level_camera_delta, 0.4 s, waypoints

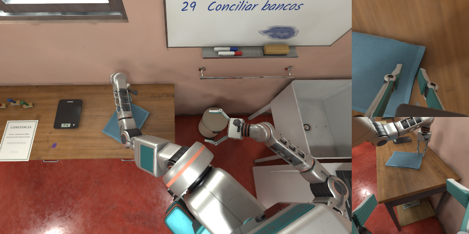R 172 869 230, -85 48 23, 18 -16 97, 144. L -334 1099 466, -5 99 -9, 46 11 88, 36. Camera 1942, 0 95 31, 100 0 0

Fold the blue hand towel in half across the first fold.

R501499500500500500501 L504510502
